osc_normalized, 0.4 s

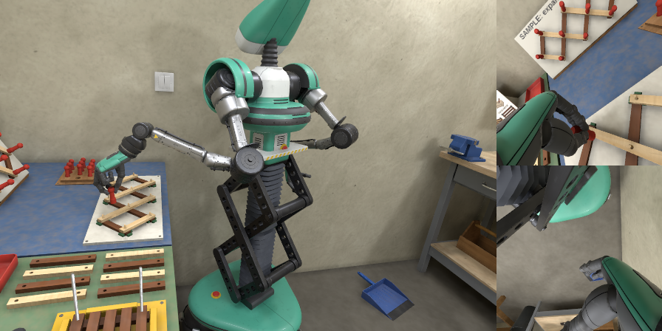R -55 -262 -18, -94 -18 -28, 29 -4 -95, 96, tips 15 -12 123, 21 106 124, 4 106 125, -13 107 122, -28 104 102. L 113 584 112, -3 0 -100, -50 -86 2, 1, tips 16 -37 124, 22 -48 123, 6 -58 125, -10 -43 56, -22 -42 51. Base. Camera -808 951 557, 64 -69 -34, -71 -70 9

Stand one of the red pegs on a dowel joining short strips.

[0.000, 0.000, 0.000, 0.000, 0.000, 0.000, -1.00, 0.000, 0.000, 0.000, 0.000, 0.000, 0.000, 0.000, 0.000, 0.000, 0.000, 0.000, 0.000, 0.000, 0.000, 0.000, -0.488, 0.029, -0.022, -0.002, 0.007, -0.001, 1.00, 0.000, 0.000, 0.000, 0.000, 0.000, 0.000, 0.000, 0.000, 0.000, 0.000, 0.000, 0.000, 0.000, 0.000, 0.000, 0.000, 0.000, 0.000]
